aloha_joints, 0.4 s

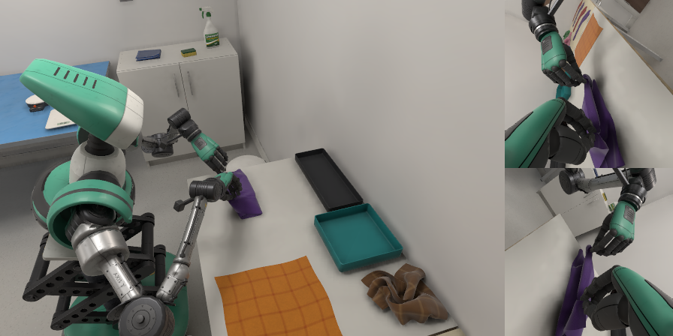R joints 73 66 -46 136 82 -55 -31, 477 -82 72, 45 11 -89, 4 99 14, 0, tips 16 50 120, 23 58 126, 5 52 123, -12 51 122, -27 53 109. L joints 49 36 -21 143 55 -91 -21, 459 82 75, 45 5 -89, -25 97 -7, 0, tips 16 -49 120, 20 -59 125, 5 -53 122, -12 -53 121, -28 -55 109. Torso joints 86. Base. Camera 403 -846 802, 15 77 -63, 97 -24 -5
[0.863, 0.636, -0.370, 2.502, 0.961, -1.582, -0.374, 0.00, 0.016, -0.049, 0.120, 0.020, -0.059, 0.125, 0.005, -0.053, 0.122, -0.012, -0.053, 0.121, -0.028, -0.055, 0.109, 1.266, 1.145, -0.801, 2.377, 1.433, -0.962, -0.534, 0.00, 0.016, 0.050, 0.120, 0.023, 0.058, 0.126, 0.005, 0.052, 0.123, -0.012, 0.051, 0.122, -0.027, 0.053, 0.109, 0.086, 0.000, 0.000, 0.000]

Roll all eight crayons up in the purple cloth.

[0.826, 0.648, -0.371, 2.515, 0.943, -1.559, -0.381, 0.00, 0.018, -0.063, 0.113, 0.020, -0.043, 0.119, 0.005, -0.051, 0.121, -0.012, -0.053, 0.121, -0.028, -0.056, 0.109, 1.222, 1.172, -0.814, 2.400, 1.400, -0.922, -0.537, 0.00, 0.018, 0.065, 0.112, 0.020, 0.042, 0.119, 0.004, 0.049, 0.122, -0.012, 0.051, 0.122, -0.027, 0.054, 0.109, 0.086, 0.000, 0.000, 0.000]
